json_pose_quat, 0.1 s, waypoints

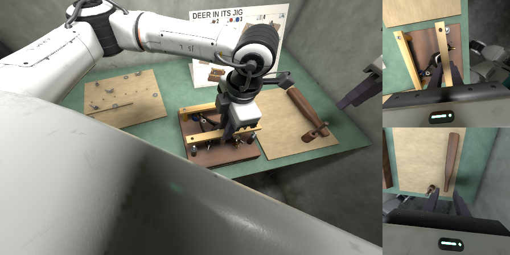R 630 -298 163, 0 0 -100, 61 -79 0, 44. L 379 30 136, 0 0 -100, -79 -61 0, 23. Base. Head 25 59. Camera 131 29 539, 46 22 -86, 42 -91 0
{"right": {"position": [0.630, -0.298, 0.163], "rotation": [0.002, 0.946, 0.324, -0.002], "gripper": 0.044}, "left": {"position": [0.379, 0.030, 0.136], "rotation": [0.002, 0.897, -0.442, 0.000], "gripper": 0.023}, "base": [0.000, 0.000, 0.000], "head": [0.436, 1.034]}

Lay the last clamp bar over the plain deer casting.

{"right": {"position": [0.630, -0.297, 0.163]}, "left": {"position": [0.377, 0.028, 0.136], "rotation": [0.001, 0.897, -0.443, -0.003], "gripper": 0.000}}
